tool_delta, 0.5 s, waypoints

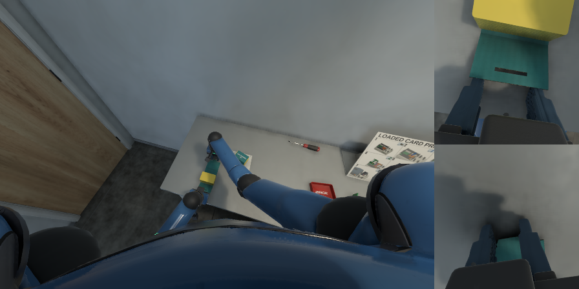R -11 861 447, 0 100 0, 95 0 -30, 29. L -82 858 218, 11 92 37, 96 0 -29, 50. Base. Camera 877, 0 84 54, 100 0 0

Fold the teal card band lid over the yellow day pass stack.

R485500454500500500498 L512500491500523501500 B500500500
